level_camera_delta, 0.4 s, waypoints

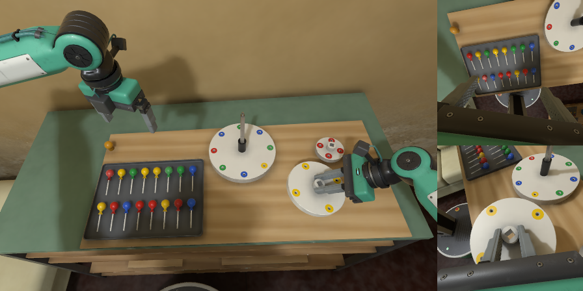R 229 624 278, -70 69 15, 21 0 98, 27. L -237 437 365, 0 100 0, 95 0 -31, 110. Base. Camera 763, -6 83 55, 100 7 0

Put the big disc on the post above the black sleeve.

R409399565505517513473 L500500500500500500500 B500500500
